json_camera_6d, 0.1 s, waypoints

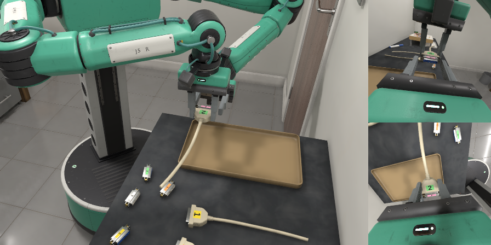R 46 -21 805, 1 80 60, -96 -16 22, 41. L 59 -39 846, -26 57 -78, -97 -17 20, 60. Camera 609, 2 -80 -60
{"right": {"position": [0.046, -0.021, 0.805], "rotation": [-0.272, 0.580, -0.768, -0.962, -0.158, 0.222], "gripper": 0.041}, "left": {"position": [0.059, -0.039, 0.846], "rotation": [0.016, -0.802, -0.597, -0.966, -0.168, 0.199], "gripper": 0.060}}

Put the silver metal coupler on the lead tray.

{"right": {"position": [0.045, -0.021, 0.804], "rotation": [-0.275, 0.572, -0.773, -0.961, -0.158, 0.226], "gripper": 0.031}, "left": {"position": [0.062, -0.048, 0.855], "rotation": [0.020, -0.794, -0.607, -0.965, -0.175, 0.197], "gripper": 0.060}}
